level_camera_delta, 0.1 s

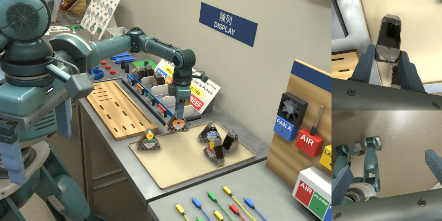R -166 312 398, 0 100 0, -27 0 -96, 110. L 88 602 1026, 0 100 0, 12 0 -99, 35. Base. Camera 725, 3 50 86, 100 -7 0

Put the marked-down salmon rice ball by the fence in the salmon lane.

R500500500 L481478556500521500497 B500500500
